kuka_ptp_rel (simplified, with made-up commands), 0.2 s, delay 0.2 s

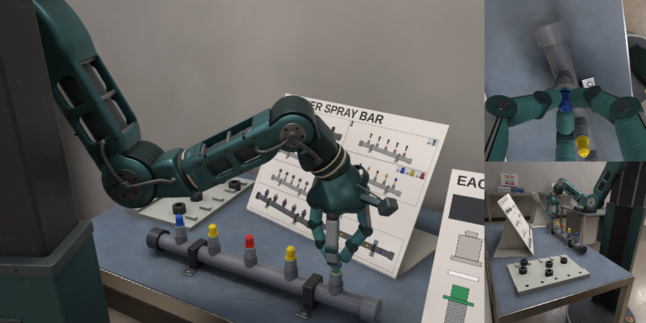R joints 93 17 99 12 -79 162, 82 -448 113, -1 1 -100, -30 95 1, 10, tips 0 -13 152, 11 6 152, -12 7 152. Torso joints 743. Base. Camera -610 -416 556, 92 15 -37, 14 -99 -6

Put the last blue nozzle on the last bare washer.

PTP_REL {A1 0.02, A2 -0.22, A3 -0.67, A4 0.06, A5 0.86, A6 -0.21}
GRIP(0.0)
